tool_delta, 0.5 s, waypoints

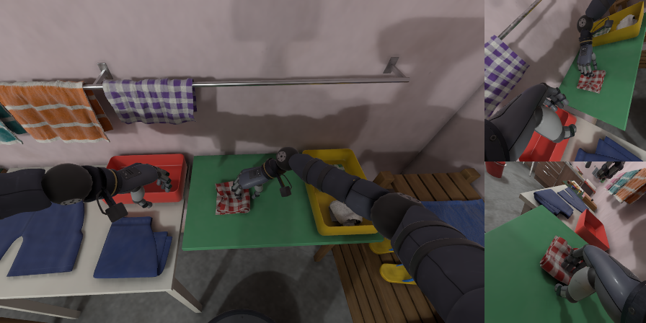R 17 690 415, -9 100 0, -99 -9 -5, 36, tips 15 21 124, 21 72 125, 4 72 125, -12 72 122, -28 74 110. L -229 515 311, 5 100 7, -60 9 -80, 44, tips 15 -17 124, 21 -76 125, 4 -76 125, -13 -76 121, -28 -78 109. Base. Head 0 50. Camera 1528, 0 77 64, 100 0 0

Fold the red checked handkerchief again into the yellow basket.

R500504503494501500469t502523495i499487497m500491498r500493500l501493500 L500500500500500500501t500500500i500500500m500500500r500500500 B500500500 E501500
